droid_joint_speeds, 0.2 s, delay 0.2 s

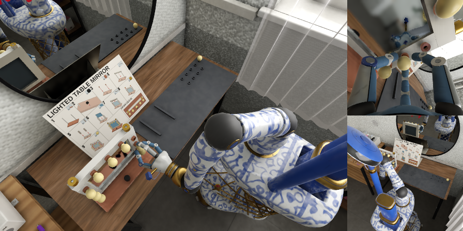R joints -61 53 7 118 -117 91 -131, 458 352 143, 100 2 0, 2 -86 50, 35, tips 0 -26 146, 21 13 145, -23 13 146. Torso joints 470. Base. Camera 171 507 905, 30 -41 -86, -80 -60 0

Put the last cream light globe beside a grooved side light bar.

[-0.02, -0.02, 0.02, 0.03, 0.03, 0.02, 0.01, 0.70, 0.000, -0.005, 0.002, 0.005, 0.002, 0.004, -0.002, 0.000, 0.005, 0.000, 0.000, 0.000, 0.00]
